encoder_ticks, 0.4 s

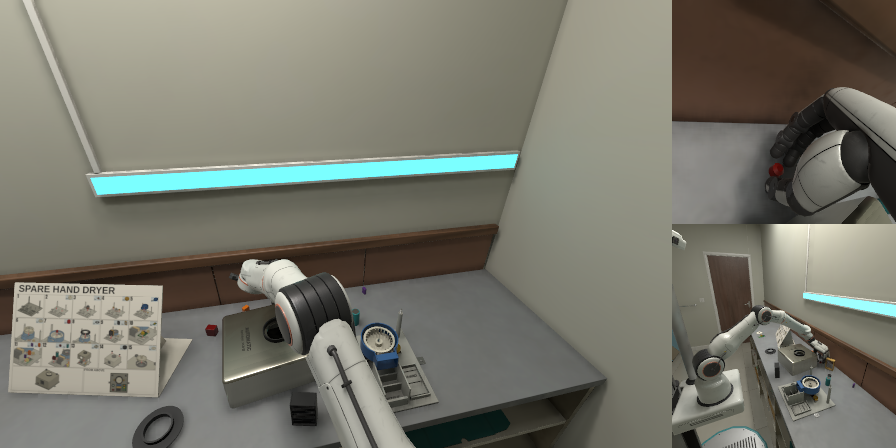R joints -18 52 70 -63 54 75, 825 126 23, 3 -4 -100, 76 -65 5, 24, tips 21 43 177, 34 89 178, 9 88 178, -14 57 94, -30 55 85. Torso joints 541. Base. Camera 31 136 776, 86 -21 -47, -24 -97 0
1846,2636,2843,1329,2668,2897,24,21,43,177,34,89,178,9,88,178,-14,57,94,-30,55,85,541,0,0,2048

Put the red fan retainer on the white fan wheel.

1846,2636,2843,1327,2668,2898,8,21,51,177,34,80,178,9,79,178,-14,57,94,-30,55,85,541,0,0,2048
